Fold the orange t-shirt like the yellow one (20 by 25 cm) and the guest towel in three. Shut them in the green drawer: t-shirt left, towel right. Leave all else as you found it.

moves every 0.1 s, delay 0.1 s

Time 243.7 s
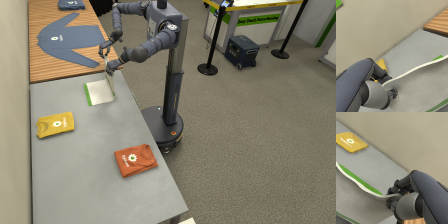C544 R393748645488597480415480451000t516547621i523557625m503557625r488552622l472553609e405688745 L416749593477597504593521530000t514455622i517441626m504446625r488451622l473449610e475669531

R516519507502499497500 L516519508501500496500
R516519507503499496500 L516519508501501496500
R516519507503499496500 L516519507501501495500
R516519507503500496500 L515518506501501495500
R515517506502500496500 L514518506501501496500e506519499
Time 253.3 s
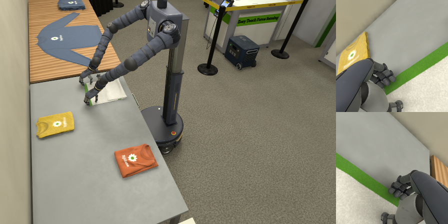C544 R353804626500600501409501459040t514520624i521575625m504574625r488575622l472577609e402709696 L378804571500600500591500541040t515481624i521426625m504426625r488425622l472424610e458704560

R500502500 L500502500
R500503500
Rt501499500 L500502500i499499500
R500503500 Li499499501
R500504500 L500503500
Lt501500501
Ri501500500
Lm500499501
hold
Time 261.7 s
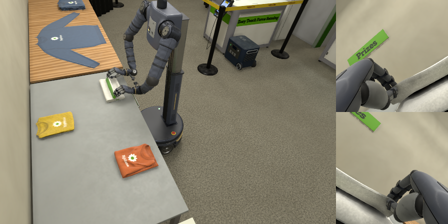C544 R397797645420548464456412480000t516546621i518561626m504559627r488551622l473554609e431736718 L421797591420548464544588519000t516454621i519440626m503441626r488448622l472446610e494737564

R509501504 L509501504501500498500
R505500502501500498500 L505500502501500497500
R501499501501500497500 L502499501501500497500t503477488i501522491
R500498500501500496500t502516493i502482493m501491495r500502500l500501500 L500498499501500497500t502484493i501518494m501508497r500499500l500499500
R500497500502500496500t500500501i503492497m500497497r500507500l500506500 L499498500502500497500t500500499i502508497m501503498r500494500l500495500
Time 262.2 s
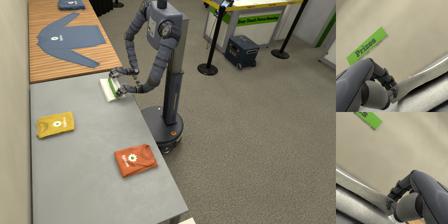C544 R401798647422552465453414479000t516546621i518561626m504559627r488551622l473554609e431736720 L425798593422552465548585521000t516454621i518440626m503441626r488448622l472446610e496737563

R500497500502500496500t499489503i503498499m500501498r500507500 L499497500502500496500t499511503i502501499m501500500r500492500l499492500
R499496500502500496500t498487503i501500499m500501499r500508500l500507500 L500496500502500496500t498512503i501500499m501499500r500492500l501494499
R499496500502500496500t497485502i501504500m500505500r500508500l500508500 L500496499502500496500t498515503i501495500m501494500r500493500l500494500
R499496500502500495500t499492501i500504500m500504500r500505500l500506500 L500496500502500495500t499507501i501496500m500496500r500496500l500495500
R500495499502500495500t500493500i500506500m500506500r500506500l500507500 L499496500502500494500t500506500i500494500m500494500r500494500l500492500
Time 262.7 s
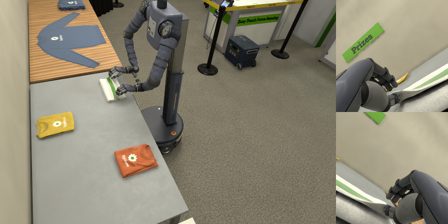C544 R401796647426559467446419476014t515532624i521561625m504561625r488561622l472563609e429734724 L425796592426559467553581524014t515468625i521439625m504439626r488438621l472438609e496735559

R500495499502500495500t500498500i500503500m500503500r500503500l500504500e492493504 L499495499502500494500t501501500i500497500m500498500r500497500l500496500
R499495500503500494500t500495500i500506500m500506500r500507500l500506500 L499495499503500495500t500506500i500493500m500494500r500493500l500493500
R499495500503500494500t500497500i500504500m500503500r500504500l500503500 L500496500503500494500t500502500i500497500m500497500r500497500l500498500e497493491
R499496500503500494500t500494500i500506500m500506500r500506500l500506500 L499495500503500494500t500506500i500494500m500493500r500494500l500494500
R500496500503500494500t500497500i500503500m500503500r500503500l500503500 L499495500503500494500t500502500i500498500m500498500r500498500l500498500
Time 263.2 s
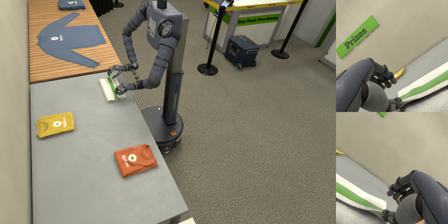C544 R401794647433567470439426472029t515525624i521569625m504569625r488570622l472571609e425730727 L425794592433568470562574528029t515475625i521431625m504431625r488430622l472429609e496731554

R499495499503500493500t500495500i500505500m500505500r500505500l500506500 L499496499503500493500t500506500i500494500m500494500r500494500l500494500
R499495500503500493500i500503500r500503500l500503500 L499496499503500493500t500503500i500498500m500498500r500498500l500498500
R499496500503500492500t500495500i500505500m500505500r500505500l500505500 L499496500503500493500t500506500i500495500m500494500r500495500l500494500
R499496499503500492500i500503500m500503500r500503500l500503500 L499496500504500492500t500503500i500498500m500498500r500498500l500498500
R498495499504500492500t500495500i500505500m500505500r500505500l500505500 L499495500504500491500t500506500i500494500m500495500r500494500l501494500
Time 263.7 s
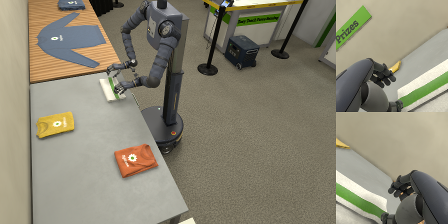C544 R401792647442577474430436469042t515518624i521575625m504576625r488576622l472578609e422727730 L425792592442577474570564532041t515481625i521425625m504425626r488425622l472423609e496728550

R499495499504500491500i500503500m500503500r500503500l500503500 L498494499504500491500t500503500i500498500m500498500r500498500l501498500
R499495499504500490500t500495500i500505500m500504500r500504500l500504500 L498495499504500491500t501505500i500495500m500495500r500495500l500495500e496489491
R498495499504500490500i500503500m500503500 L498495499505500490500t501503500i500498500m500498500r500498500l500498500e495489491
R497495499505500490500t501496500i500504500m500504500r500504500l501503500 L498496499505500490500t500505500i500495500m500495500r500495500l500496500e496490491
R498496500505500490500m500503500l500503500 L498496499504500490500m500497500r500497500e497491492
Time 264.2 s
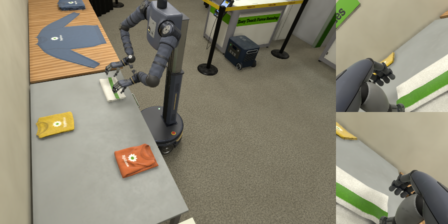C544 R400790646456587480420451465055t514512624i521582625m504582625r487582622l472585609e419722733 L425790592456588480580548536054t515487625i521419626m504419626r488418622l472416610e494723545

R498496499504500492500t500497500i500503500m500503500r500503500l501501500 L498496499504500491500t500504500i500496500m500496500r500496500l500497500e497491494
R499497499503500493500t500497500i500503500m500503500r500503500l500501500 L498496499503500493500t500503500i500497500m500497500r500497500l500498500
R499497499503500494500l500502500 L499497499503500494500l500498500
R499498500502500495500 L500498500502500495500
R499499500501500497500
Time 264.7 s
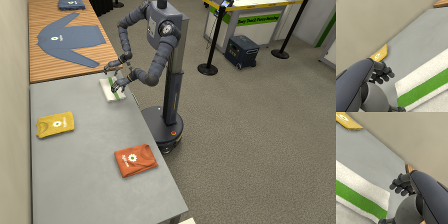C544 R400789646469594487414467462064t515507625i521586625m504586625r487587622l472588609e416718733 L424789592470594486586533539064t515493625i521414626m504414626r488413622l472411609e493719542

hold
L500500500
hold
hold
R500500499500500499500 L499500500501500499500
R500501497500500497500e495496497 L498501501503500497500
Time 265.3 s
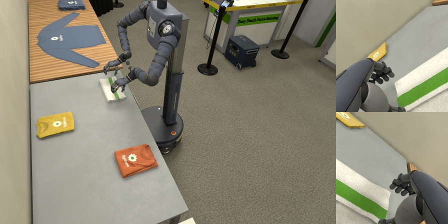C544 R400789646472595487413469461065t515507625i521587625m504587625r487587622l472589609e415717734 L424789592472595487587531539064t515493625i521414626m504414626r488413622l472412609e493718541

R499501496500500495500e494495497 L496501502504501496500
R499502496500499493500 L496501502505501496500
R499502495501499492500 L495502502505500495500
R499502494501499492500 L495502503506501494500
R499502494501499491500 L495502504507501493500
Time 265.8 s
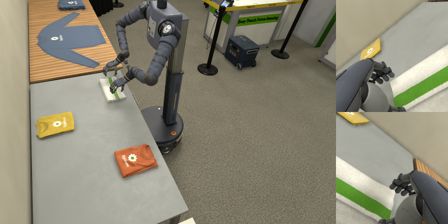C544 R400790644483598488411480460065t515507625i521587625m504587625r487587622l472589609e413715732 L422790593480598495589521541064t515493625i521414626m504414626r488413622l472412609e492717541

R499503495501500490500 L495503503507501492500
R500504495502500490500 L495504503506501492500
R499504495502499490500 L495504502506501493500e491493499
R498504496502499490500 L497504501506500492500
R499505497502499491500 L497504500505500492500
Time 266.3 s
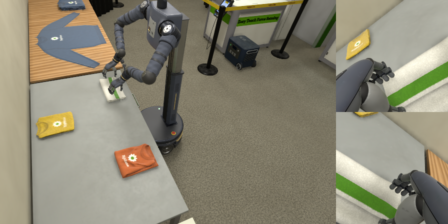C544 R400792641501600491409497459065t515507625i521587625m504587625r487587622l472589609e410713730 L420792596493599507591503540064t515493625i521413626m504413626r488413622l472412609e489714540

R499505498503499491500 L498505501505501491500
R499506499504500491500 L498506500504501491500
R499507499504499490500e492493490 L498507499504501490500
R499509500505499490500 L499508499505501490500
R498508500505499490500 L499509499505501490500
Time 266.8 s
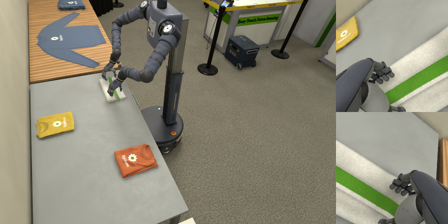C544 R400795641518598497411516458065t515507625i521587625m504587625r487587622l472589609e407710727 L420795596511598516591484539064t515493625i521413626m504413626r488413622l472412609e485711540

R499508500504499490500 L500509499504501490500
R499506500503499492500 L500506499503501492500
R501504501503499494500 L501503500503501494500
R504502502502499496500 L504502502502501496500
R508500504501500497500 L508501504501500497500e499498499
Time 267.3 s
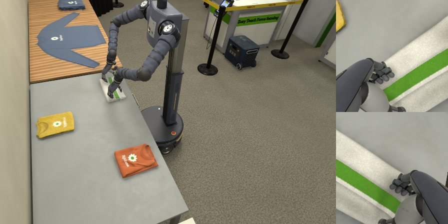C544 R400798641533594504415531458065t515507625i521587625m504587625r487587622l472589609e404708722 L421798596525594522588468535065t515493625i521413626m504413626r488413622l472412609e481709541

R511500505501500498500 L511500505501500498500e501498498
R512500505 L511499505
R511499505 L511499504
R510498505 L510498504
R509497504 L509497504
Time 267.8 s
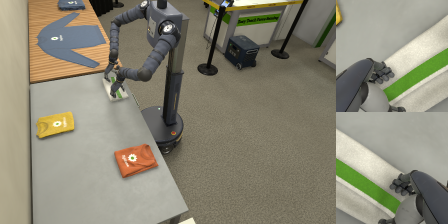C544 R406798644535594505415533458065t515507625i521587625m504587625r487587622l472589609e405709724 L426798598527593523587466535065t515493625i521413626m504413626r488413622l472412609e482709540

R508497504 L509496504
R507496503 L507496503
R506496503 L506497503
R505497502 L505497502
R504498502e498497500 L504498502
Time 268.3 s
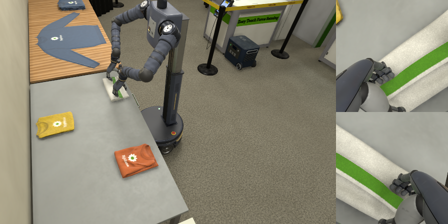C544 R410796646535594505415534459065t515507625i521587625m504587625r487587622l472589609e406709727 L430796600527593523587466535065t515493625i521413626m504413626r488413622l472412609e484709539

hold
hold
R500500500
hold
L500499500
R501499500
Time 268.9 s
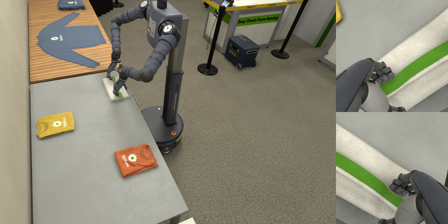C544 R411796646535594505415534458065t515507625i521587625m504587625r487587622l472589609e405708727 L431796600527593523587466535065t515493625i521413626m504413626r488413622l472412609e484709539

R501498500 L501498500
R502497501 L503496501
R504496502500500499500 L504495502
R505495502 L505494502
R506494502 L506494502
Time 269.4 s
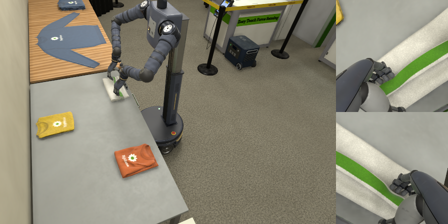C544 R412794646536593505416534458065t515507625i521587625m504587625r487587622l472589609e405707728 L432794601527593523587466535065t515493625i521413626m504413626r488413622l472412609e485709538

R506495503 L506495503
R507495504 L507496504
R508496504 L508496504e500498499
R508498503 L508497504
R508499503 L507499503
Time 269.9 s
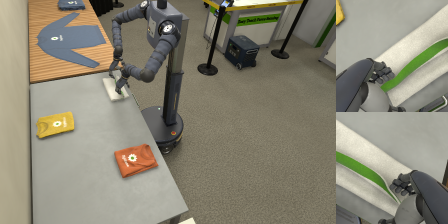C544 R415792648536593505416534458065t515507625i521587625m504587625r487587622l472589609e406707730 L435792602527593523587466535065t515493625i521413626m504413626r488413622l472412609e486708537

R507500503 L508500503
R506500503 L507500503
R505500502 L505500502
R503500502 L503500502
hold
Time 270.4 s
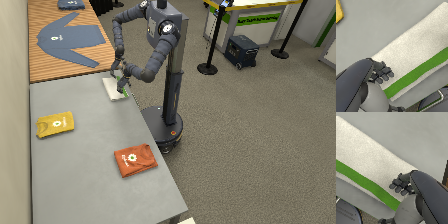C544 R419792649536593505416534458065t515507625i521587625m504587625r487587622l472589609e407707731 L439791604527593523587466535065t515493625i521413626m504413626r488413622l472412609e487709537

hold
hold
R499496500500500501500 L500496494499499501500i500499500m500499500r500499500
R498493501500500502500 L500492488498498502500t500502500r500498500l500498499
R496489502499500504500 L499487483497497504500
R495487502499500505500 L499485479496496505500t500502500i500498500m500498500r500498500l500497499
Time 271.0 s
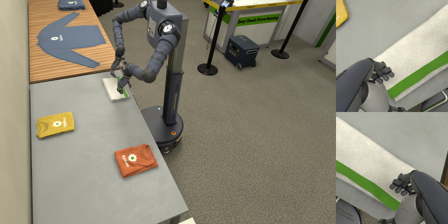C544 R418790650534594505415533458065t515507625i521587625m504587625r487587622l472589609e407707732 L439789601525594522587468537066t515494625i521413626m504413626r488412622l473412610e489708535

R494484503499500505500 L499482474495495505500e512486487
R493483503499501506500 L499480470495495506500t500502500i500498500m500498500r500498500l499495499e514482485
R493483503498501506500 L500479466494495506500e519483485
R493483503498500506500 L501481465495494505500t500502500i500498500m500498500r500498500l500498499e522485486
R493484504499500506500 L502484464496494504500r500499500e522484487
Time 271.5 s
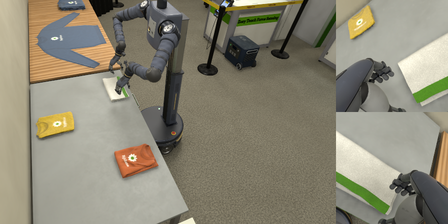C544 R414782651524597502412522458065t515507625i521587625m504587625r487587622l472589609e407704735 L438779585513598514586482548071t515496625i521410626m504410626r488409622l472408608e496700528

R494486503499500506500 L503486463496495503500t500502500m500498500r500499500l500499500
R494488502499500505500 L504487463496496503500
R494489503500500505500 L504489463497496502500i500499500r500499500l500499500
R495490503500500505500 L505490462497495502500r500499500
R495491503499500505500 L506490461497495502500t500501500i500498500m500499500r500498500
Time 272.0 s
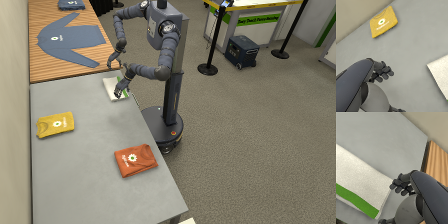C544 R410775653514599501410513458065t515507625i521587625m504587625r487587622l472589609e407701739 L439772565507599509582489556075t515498625i521409626m504408626r487408622l472406608e509692522

R495491503499500504500e499494503 L506490461497496502500l500499500
R495492503500501504500 L506490460498496502500t500501500m500498500l500499499
R495492502500501504500 L507491459498496502500m500499500e524482496
R495492502499500504500 L508492459497496502500t500501500i499499500m500499500r500499500l500498499
R496492502499500504500 L508492460497496501500l501501501
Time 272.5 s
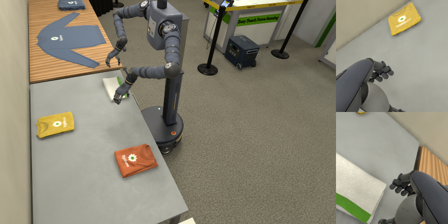C544 R407770654506600499409505459065t515507625i521587625m504587625r487587622l472589609e407699740 L442767544502600505578495563078t515499625i521407626m504407626r487406622l472406607e523684519

R496493502500500505500 L508492460498496501500t500501500i500499500m500499500r500499500l501501501
R496493502500500504500 L509493459498496501500i500499500r500499500l500499500
R495493502499500504500 L510495459498496501500t500501500m500499500r500499500
R495493502499500504500 L509495459499496501500
R496493502499500504500 L509496460499497501500t500501500i500499500m500499500r500499500l500498499
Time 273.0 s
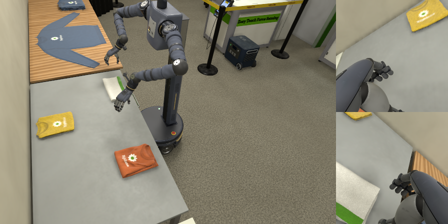C544 R404766655498600498409497459065t515507625i521587625m504587625r487587622l472589609e407698742 L447764522500600501573499568081t515501625i521405626m504406626r487405622l472405607e534678520

R496493502499500503500 L510497460499497500500m500499500
R496493502499500503500 L511498460499496500500t500501500i500499500m500498500r500499500
R496493501499500504500 L511498461499496500500r500499500
R497493501499500504500 L512499461499497500500t501501500i500499500r500498500
R497493501499500503500 L511500461499497500500r500499500
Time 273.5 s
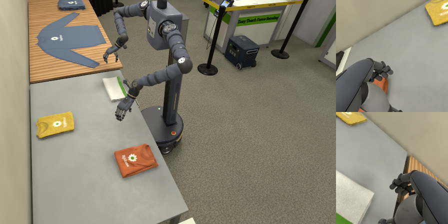C544 R402762656491600496409490459065t515507625i521587625m504587625r487587622l472589609e408697744 L453763501500600500569500573084t515502625i521404626m504404626r487404622l473405607e540675520

R496493501498500503500 L512500461499497500500t500501500i500499500m500499500r500499500l499497499
R496493500498500503500 L512500461499497500500
R497493501499500503500 L512500460500497500500t500501500i500499500m500499500r500499500
R497493501499500504500 L512500460500497500500
R496493500498500504500 L512499461499497500500t500501500i500499500m500499500r500499500l500499499e495497498
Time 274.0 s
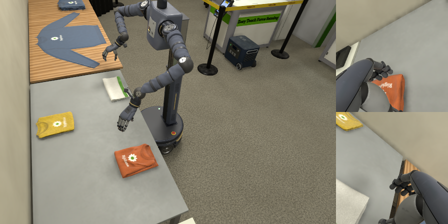C544 R400759656486599494410484459065t515507625i521587625m504587625r487587622l472589609e408696746 L459763479500600500565500576087t515504625i521402626m504403626r487402622l472402606e541674521

R497493500498500503500 L513500461499497500500r500499500
R497493501499500503500 L513500461500497500500t500501500i500499500m500498500r500498500
R497494501499500503500e499496501 L513501463500497500500r500499500l501501501
R497494500499500503500 L512500464t500501500i500499500r500499500l501501501
R497495500499500502500 L512501468500498500500l501500500
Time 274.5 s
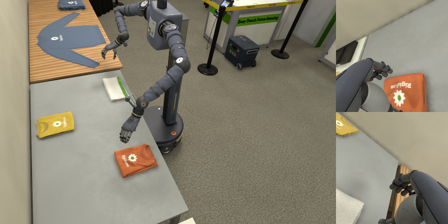C544 R398755656480597491411478460065t515507625i521587625m504587625r487587622l472589609e409695747 L466763459500600500561500579090t515505625i521401626m504401626r487400622l472401605e537675520

R497495500499500502500 L510501473500498501500l500499499
R498496500499500502500 L508501479
R499497500 L506501484499499500500
L504501491
hold
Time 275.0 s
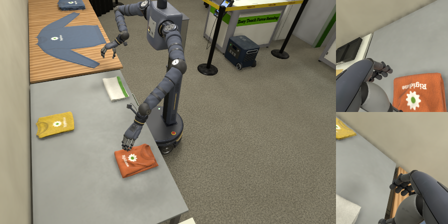C544 R397753656477597490412475460065t515507625i521587625m504587625r487587622l472589609e409694747 L470764447500600500559500581091t515506625i521400626m504400626r487400622l473404606e532678519

hold
L500499500
L500500500
R500504500e500504500 L500504500e499504500
R500511500e500511500 L500511500e499511500
R500519500e500518500 L500519500e499518500
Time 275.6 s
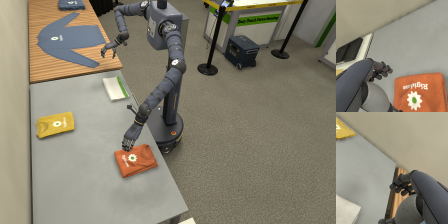C544 R397753656477597490412475460065t515507625i521587625m504587625r487587622l472589609e409694747 L470764447500600499559501581091t515506625i521400626m504400626r487400622l473404606e531679519

R500525500e500522500 L500525500e497522500
R500525500e500523500 L500525500e497523500
R500523500e500522500 L500523500e499522500
R500521500e500521500 L500520500e500521500
R500520500e500520500 L500519501e500520500
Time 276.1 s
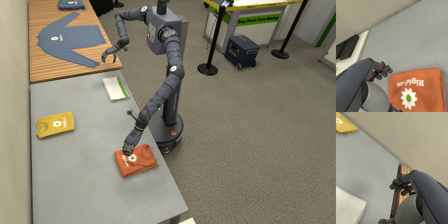C544 R397765656477597490412475460065t515507625i521587625m504587625r487587622l472589609e409705747 L470776447500600499559501581091t515506625i521400626m504400626r487400622l473404606e530689519

R500518500e500519500 L500518501e500519500
R500518500e500519500 L500518500e500519500
R500518501e500519500 L500518500e500519500
R500518501e500519501 L500518500e501519500
R500513500e499517501 L500513500e503517500
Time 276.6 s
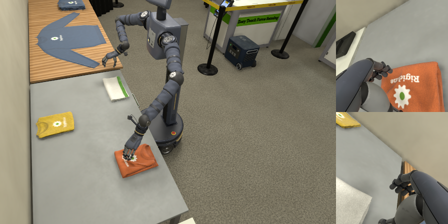C544 R397776656477597490412475460065t515507625i521587625m504587625r487587622l472589609e409716747 L470787447500600499559501581091t515506625i521400626m504400626r487400622l473404606e530700519

R500506500e499509500 L500506500
hold
hold
hold
L500500500
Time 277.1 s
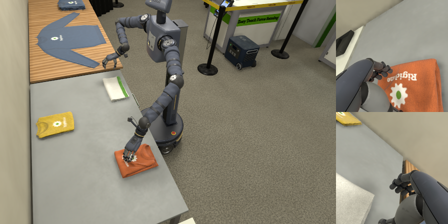C544 R397779656477597490412475460065t515507625i521587625m504587625r487587622l472589609e409720747 L470790447500600499559501581091t515506625i521400626m504400626r487400622l473403606e531704519

hold
L500502500
L500505500
L500506500
L500506500
L500506501501500500500
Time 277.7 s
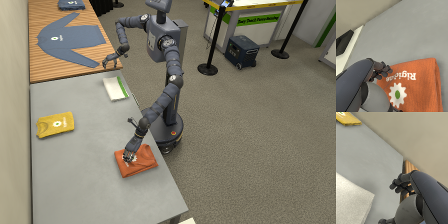C544 R397779656477597490412475460065t515507625i521587625m504587625r487587622l472589609e409720747 L470792446500600499559501581091t515506625i521400626m504400626r487400622l473403606e530705519

L500506501
L500506500
L500506500
L500506500
L500505500
